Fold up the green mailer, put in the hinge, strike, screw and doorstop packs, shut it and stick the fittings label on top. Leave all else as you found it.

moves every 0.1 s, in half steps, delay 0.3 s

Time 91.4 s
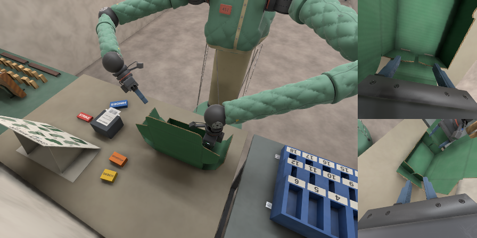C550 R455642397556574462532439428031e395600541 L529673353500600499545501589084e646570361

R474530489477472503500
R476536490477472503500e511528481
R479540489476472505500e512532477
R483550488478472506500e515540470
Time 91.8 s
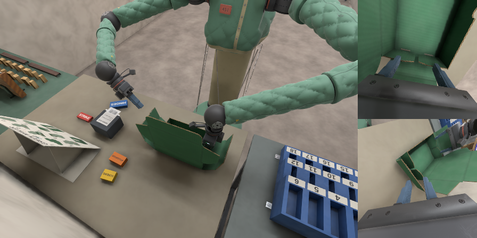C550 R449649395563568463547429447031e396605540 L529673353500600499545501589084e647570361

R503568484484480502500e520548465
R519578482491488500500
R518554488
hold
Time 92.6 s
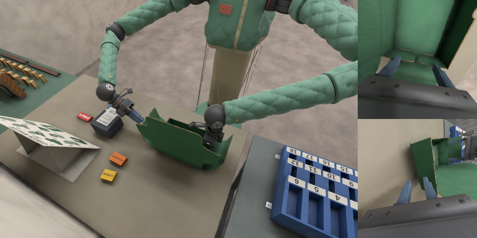C550 R448667390569564466557423471031e400616534 L529673353499600499545501589084e647570361

hold
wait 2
R521502492 L502518501
R541508481 L502520501
R552510475
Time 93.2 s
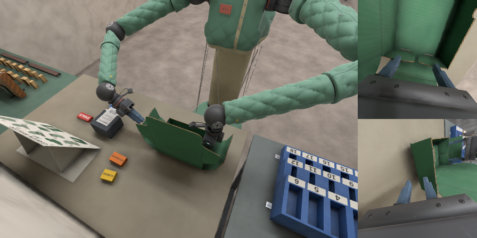C550 R448668390569564466558423472031e400616534 L529673353500600499545501589084e646570361

R555508474 L504520500
R555500474
R558494473
R555492474501500503500
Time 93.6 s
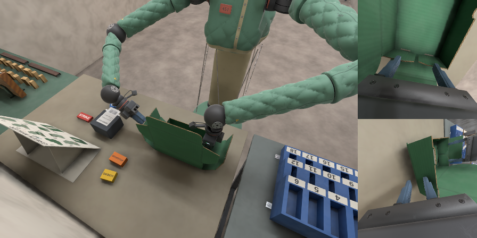C550 R455669387569564466558423472031e402618530 L529673353500600499545501589083e646570361

R552496475502502505500e509500454
R541502481502506516500
R526508490503508528500
R515514496501512533500
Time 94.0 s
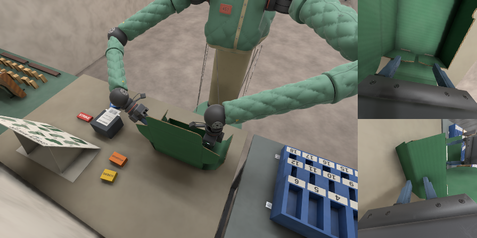C550 R467669380568565466558424471031e404620521 L529673353499600499545501589083e646570361

R510520498498514534500
R504524500494514530500
R504528500490516528500
R504532502489516530500
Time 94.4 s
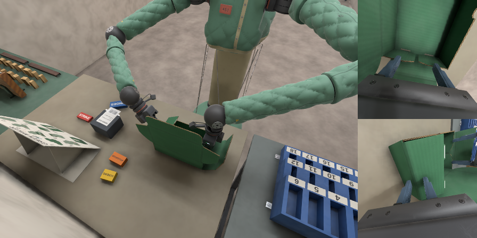C550 R472671378551577462570437466031e403614517 L529673353499600499545501589083e646570361

R504530502491512531500
R504528502494510534500
R502524501496510535500
R504522500499508537497
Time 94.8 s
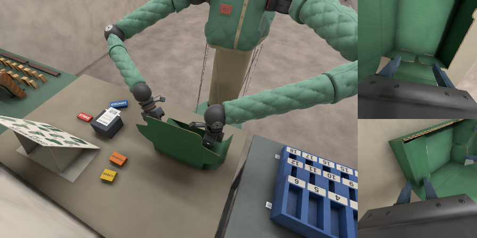C550 R473676378532582452577448462031e403614517 L529673353499600499545501589083e646570361

R503520499502506536500
R502518501502504536500
R504518500504502537500
R504516500506502535500
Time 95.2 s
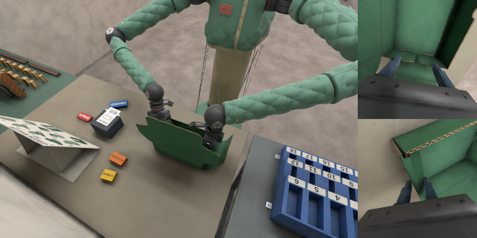C550 R473681377508585448585467458031e405616513 L529673353499600499545501589083e646570361

R502512501507502534500
R498512504510500533500
R491504505513500530503
R483502510516500529500
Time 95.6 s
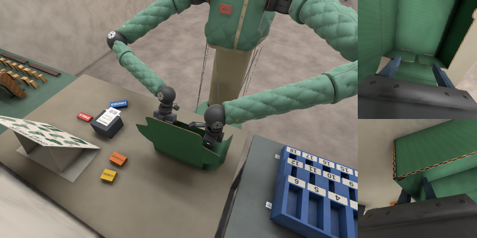C550 R473684377484585450589491456028e408618505 L529673353499600499545501589083e646570361

R477502512516502529497
R480504511511502520500
R485506509
R488508508506502507500
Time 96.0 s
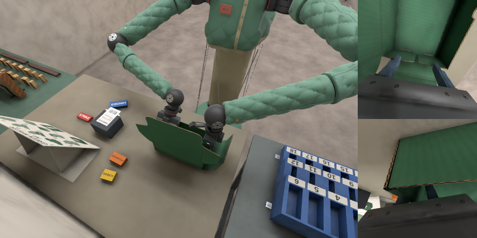C550 R472685378464582456589516457034e412616495 L529673353499600499545501589083e646570361

hold
hold
hold
R491508507505502504490
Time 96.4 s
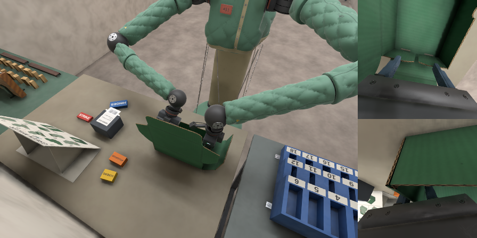C550 R471685378460581458588522457031e412615494 L529673353499600499545501589083e646570361

R491508507505502504490
R491508507503502503490
R491508505503502503490
R494508504505502504490
R494508504504502502490
R497506503505502504490
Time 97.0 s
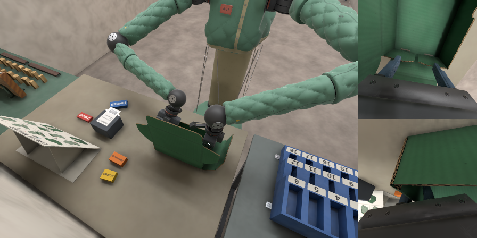C550 R471685379459581458588522457023e412615494 L529673353499600499545501589083e646570361

R494506504506502507490
R497512503506502507491
R497520503
R497530503
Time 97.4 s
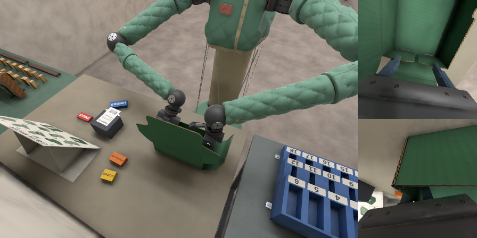C550 R471685379460582458588521457019e411615495 L529673353499600499545501589084e646570361

R497540503
R497544503
hold
hold
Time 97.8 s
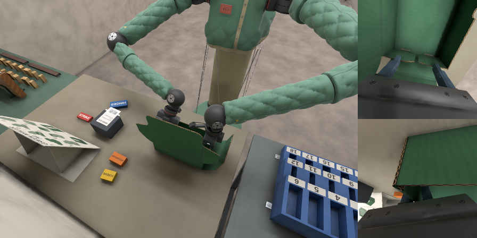C550 R471685379462582457589519458018e411616496 L529673353499600499545501589084e646571361

hold
R497542503507504509512
hold
hold
hold
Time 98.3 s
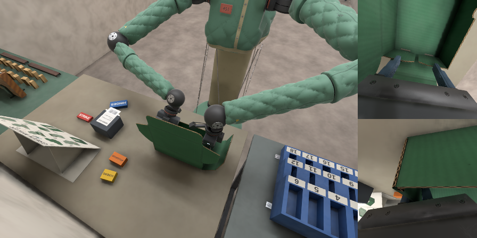C550 R471685379462582457589519458018e411616496 L529673353499600499545501589084e646571361

L504520502
hold
hold
hold
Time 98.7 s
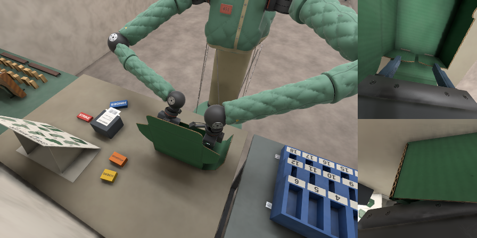C550 R471688379461583460588521458030e412616495 L529673353499600499545501589083e646571361

R497516497 L506476502500502500460
R497512497e509512493 L508432501501506503460e519470502
Re508508492 L517410501498516510460e543460506
R496512498 L530420502495526515476e566470509
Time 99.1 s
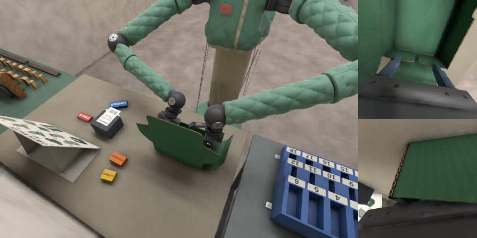C550 R471688379460583461588523459030e412616494 L529673353499600499545501589083e646571361

L535438504494530519500
L533450504494530519500
L534458502494530519500
L532460501494530519500
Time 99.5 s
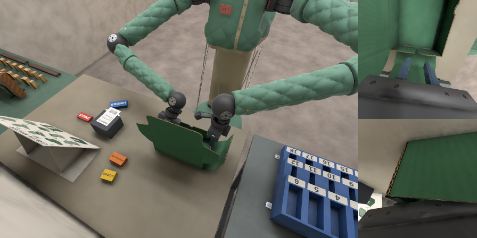C550 R471688379459583461588523458030e412615493 L533657353491600498557507582030e661562363

L531462503494530519500
L531464503494530519500e563502521
L530464502494530519500
L529466499494532519500
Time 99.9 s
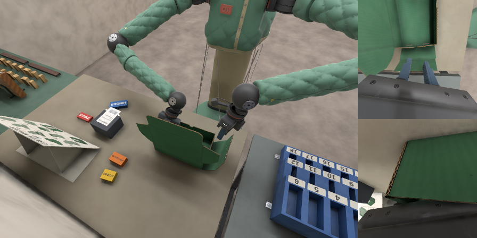C550 R471688379459582461588524458030e412615494 L540649353478597496571519568030e674562366

R497512501 L527476499494532519500
L524486495494530519500
L520492489494530519500
L517500486494530519500
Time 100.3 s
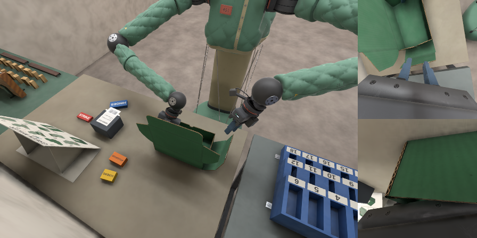C550 R471688379459582461588524458030e412616494 L547641353461592499582535546030e692564374

L513508484494530519500e519528511
L512514481494530519500e512528507
L509520480494532519500e507536505
Re509516495 L510526478494532519500e503542503
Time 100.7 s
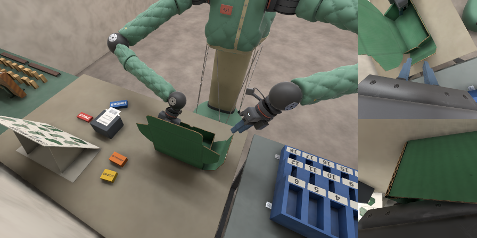C550 R471688379459582461588524458030e412615494 L552640350449586505584548525030e701569378

L509528475493530521500e499542502
L509528475493530521500
L509526475491532520500
L507532479492532518500
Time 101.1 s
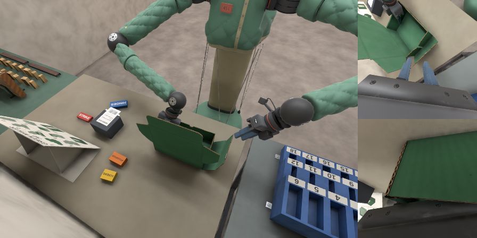C550 R471688379459582461588524458030e412616494 L554645345439578515579561504030e704576380

L504538480494532519500
L499546482494528519500
L488566493494522513500e460554487
L476578505497514507500e453550484
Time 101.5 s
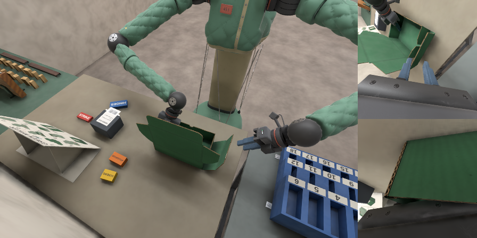C550 R471688379459582461588524458030e412616494 L556651340434571525569570485030e704583380

L479552508
hold
hold
hold
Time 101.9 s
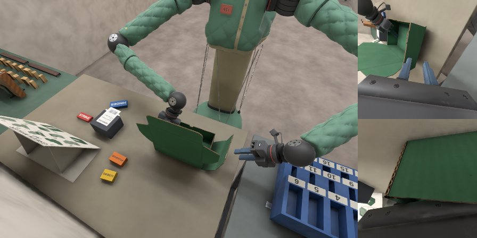C550 R471688379459582461588524458030e412616494 L554665338432565534558576472030e698594379

hold
hold
L499498502
L499498502
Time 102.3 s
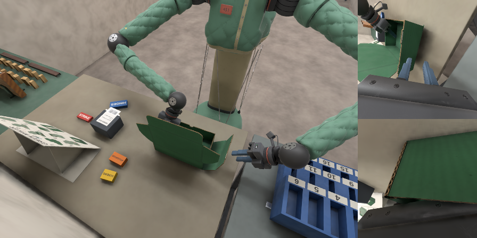C550 R471688379459582461587524458030e412616494 L553667338432564534558577472030e697595379

L497500501
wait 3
L478502515
L457508525
L443510530
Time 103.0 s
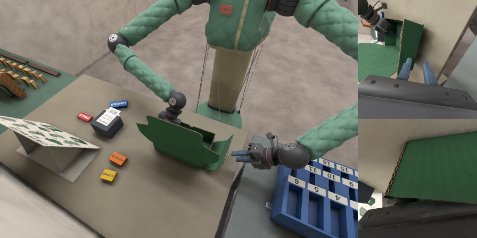C550 R471688379459582461587524458030e412616494 L552668338432564534558577472030e696595379

L444508528e453512482
L445502531e455508483
L443494530e453506482
L445494531498500499500e452504481
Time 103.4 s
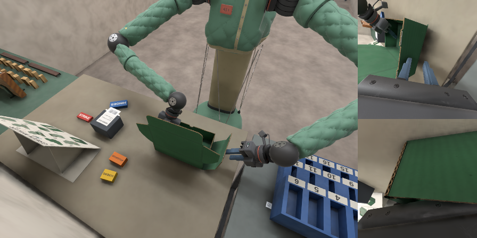C550 R471688379459582461587524458030e412616494 L545669342432564534558577472030e692597377

L446494529495498496500
L460502522488494488500
L474508515480492480500
L488514508475488478500
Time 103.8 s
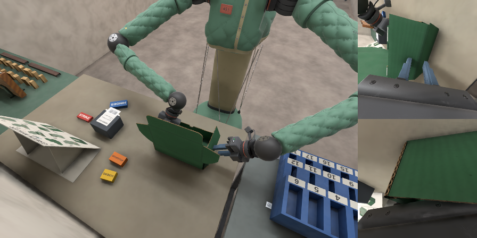C550 R471688379459582461587524458030e412616494 L533669348432565534558576472030e684597373

L493520506474486480500
L496524505471484485500e464452482
L498528504469484491500e467464486
L500530504469486491500e470482489
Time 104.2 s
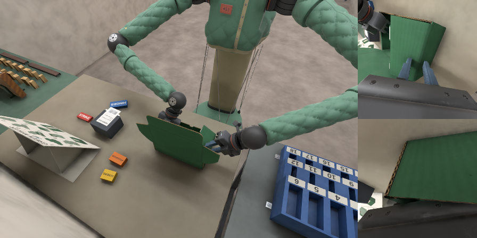C550 R471688379459582461587524458030e413616494 L527671351438576521568565466030e677588369

L500530504471488487500e469502491
L501528503470490485500e466514492
L501524503470492483500e460516491
L498522504470494478500
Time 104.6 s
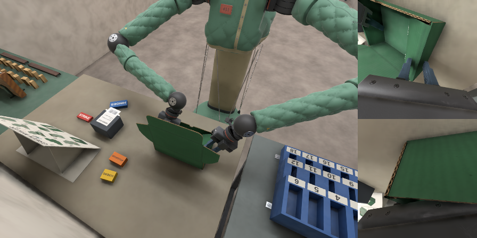C550 R471688379459583461587524458030e413616493 L526676351443582496577552462030e672579366

L498520504471494476500
L499518502474496475500
L499518502474496475500
L499518502474498474500
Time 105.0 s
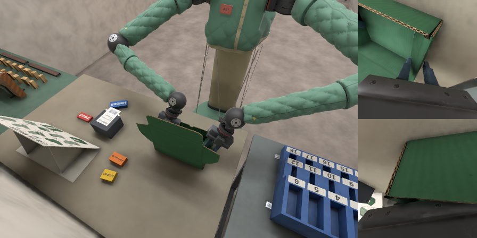C550 R471688379459582461587524458030e413616493 L526682352456585472585530457030e664582364

L502516501477498473500e428502490
L507510499480498472500e428488490
L512504497482500470500
L518500493485500469497
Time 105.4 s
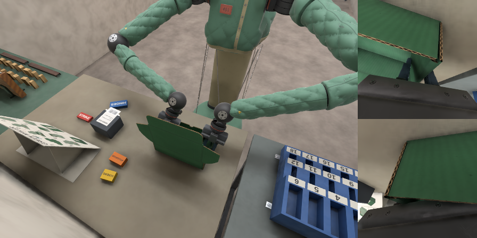C550 R471688379459582461587524458030e413616493 L525685352469585457589509456030e655583363

L526500490485498469500
L522502490490498478500
hold
hold
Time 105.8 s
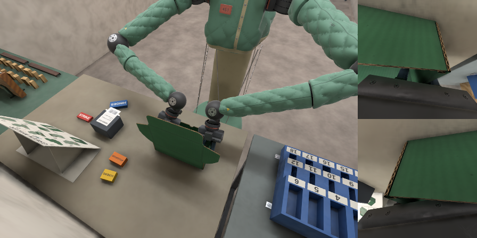C550 R471688379459582461587524457030e413616493 L527685351488582445588483456033e642578361

hold
hold
hold
L511508496498498495490
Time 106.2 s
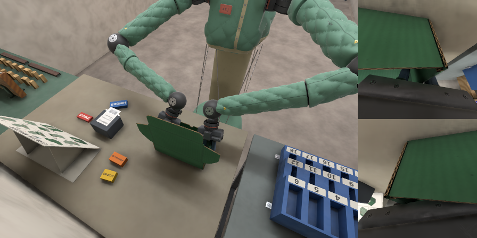C550 R471688379458582462587524457030e413616493 L528685351492581442587478456030e641578361

L511508496498498495490
L511508496500498496490
L507508499500498496490
L505506498500498496490
L505504498500500496490
L505504498498498495490
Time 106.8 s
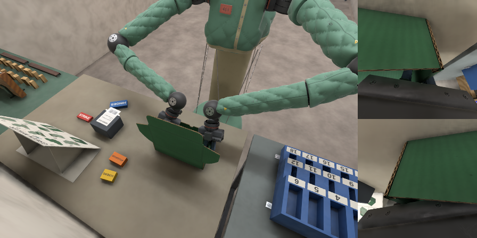C550 R471688379459582461587524457030e413616493 L529685350493581442587477457021e641578361

L507504499497496492490
L507510499497496492490
L505518498
L505528498e463514499
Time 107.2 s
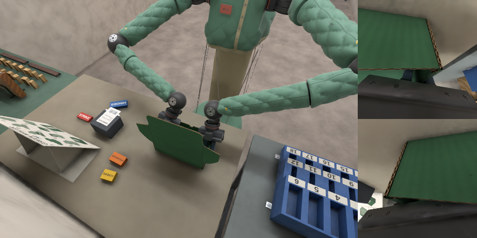C550 R471688379459582461587524457030e413616493 L528685350491582443587479456019e642578361

L505538498e459518499
L505542498
hold
hold
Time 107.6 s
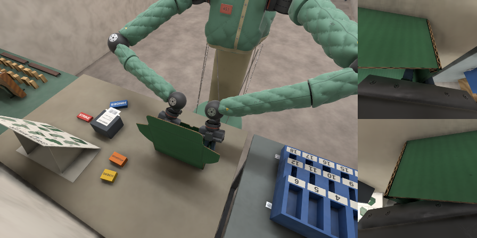C550 R471688379459582461587524457030e413616493 L528685350489582444588482455017e643579361

L507542499493496486513
hold
hold
R497500501500500500500 L494482498500500504500
hold
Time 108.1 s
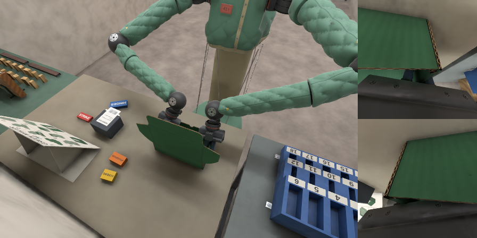C550 R471688379459583461587524458030e413616493 L528685350488582444587482455017e642579361

R500498500 L499488497494498504487
hold
L504492506496500500500
L502496505
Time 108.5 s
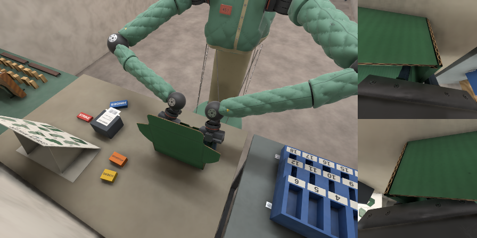C550 R470688379459583463588524458030e412616493 L528686350488584447587483454030e643579361

L504504502496498498512
L506514501494498493500e472506499
L508520501493498491500
L508524501493496491500
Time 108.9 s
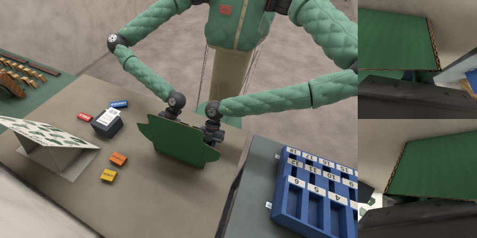C550 R470687379459583462587524458030e412616493 L528686350488582445587482455018e644579361

L508522501
L506522502
hold
hold
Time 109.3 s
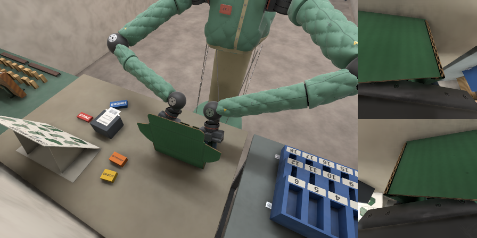C550 R470687379459583462587524458030e412616493 L529687350493581442587477457030e640579361

hold
R500502500498500499526 L503518499491500500526
hold
L503518499
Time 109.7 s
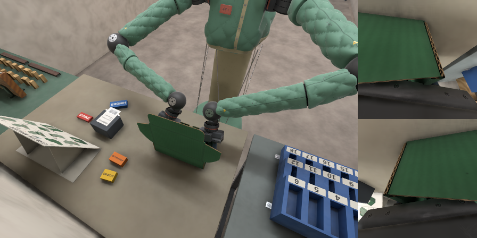C550 R470687379459583462587524458030e413616493 L529688350494583444587476457030e640579361

hold
R500498500 L502508501
R501490503 L502490501
R510468511 L503462514e503488499
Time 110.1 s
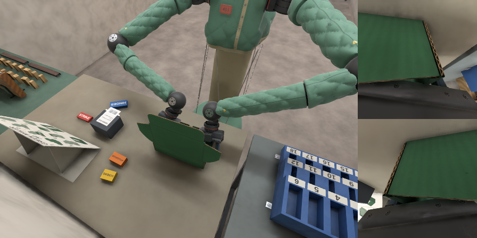C550 R470687379459583461587523458056e412616493 L530687350495582444587475457056e640579361

R527436527 L505430539e501468498
R536414542500500500500 L511410559497500503500e512460498
R537414551502500496500 L521412566504498502500e520464500
R526426561507502490500 L538424558514498502500e543466501
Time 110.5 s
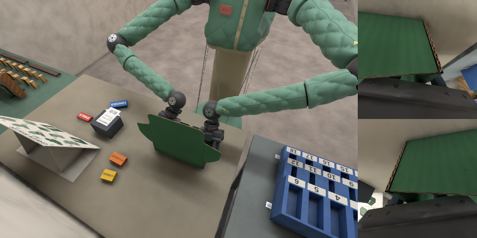C550 R471686379459583462588523458056e412615494 L530685351495582443587475457056e640577361

R506442572511504481500 L556442546524498504500
R492452579514504473500 L568454538533496505500
R485458585517504470500 L574458536537496505500
R483460584518504469500 L574460536538496503500e597478523
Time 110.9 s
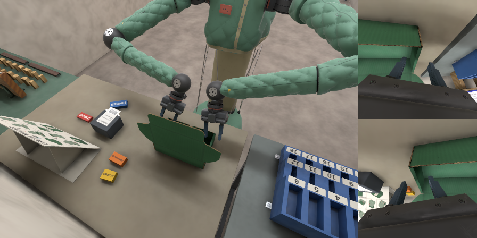C550 R478668390462585463588521458056e408608497 L534667364494583445587478457056e647567361

R482460586516504468500 L574460535538496503500
R486468568513502475500 L558466527529498504500
R494486534507500488500 L529484515514498502500
hold
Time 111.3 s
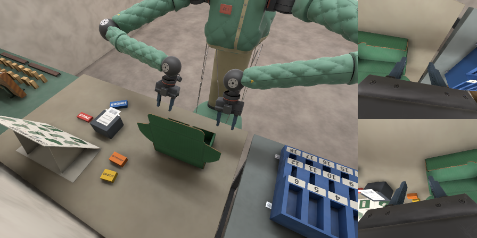C550 R475659407479594474590508457056e400603514 L549658372492594467589492455056e670563365

R499502497
hold
L501498503
hold
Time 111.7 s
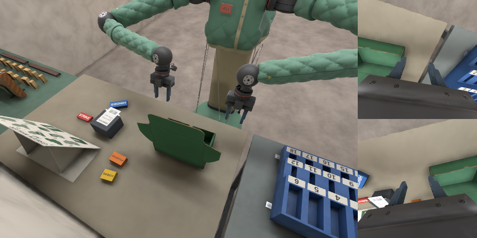C550 R474654416490597479590500456056e397599523 L557653376491597480590499456056e681561369

hold
hold
hold
hold
